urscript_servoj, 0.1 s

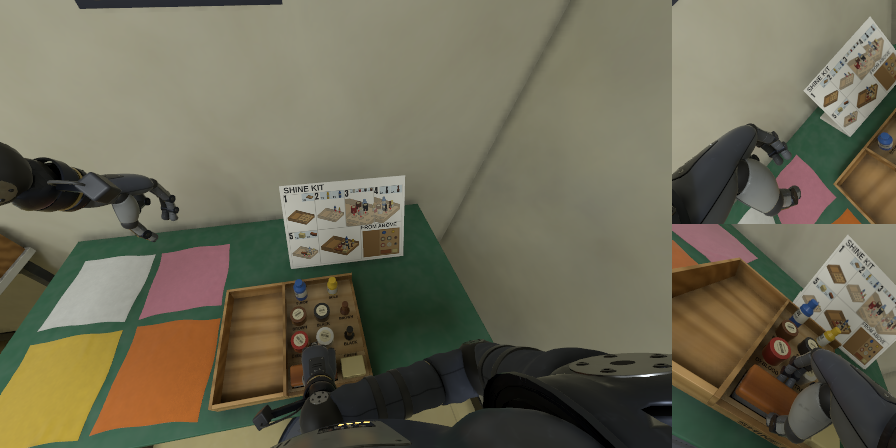R joints 16 18 -91 115 -21 -98 91, 256 13 65, 1 1 -100, 100 -5 1, 39, tips 15 18 124, 23 72 126, 6 72 125, -10 43 56, -22 42 51. L joints 84 70 -70 124 75 -73 35, 487 245 422, 0 0 -100, -94 34 0, 36, tips 15 -21 125, 24 -72 125, 6 -72 126, -10 -40 66, -21 -39 59. Torso joints 852. Base. Head -12 49. Camera 127 -16 761, 65 -14 -75, -21 -98 0
servoj([0.2874, 0.3158, -1.5929, 2.0043, -0.3739, -1.7107, 1.5926]) # right
rq_move(151) # right
set_thumb([0.015, 0.018, 0.124]) # right
set_index([0.023, 0.072, 0.126]) # right
set_middle([0.006, 0.072, 0.125]) # right
set_ring([-0.010, 0.043, 0.056]) # right
set_little([-0.022, 0.042, 0.051]) # right
servoj([1.4682, 1.2144, -1.2228, 2.1592, 1.3163, -1.2698, 0.6179]) # left
rq_move(159) # left
set_thumb([0.015, -0.021, 0.125]) # left
set_index([0.024, -0.072, 0.125]) # left
set_middle([0.006, -0.072, 0.126]) # left
set_ring([-0.010, -0.040, 0.066]) # left
set_little([-0.021, -0.039, 0.059]) # left
set_torso([0.852])
set_base([0.000, 0.000, 0.0000])
set_head([-0.2127, 0.8494])

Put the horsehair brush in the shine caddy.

servoj([0.2852, 0.3159, -1.5925, 1.9979, -0.3750, -1.7046, 1.5954]) # right
rq_move(191) # right
set_thumb([0.016, 0.033, 0.121]) # right
set_index([0.023, 0.064, 0.124]) # right
set_middle([0.006, 0.064, 0.123]) # right
set_little([-0.021, 0.042, 0.051]) # right
set_base([0.000, 0.000, -0.0003])
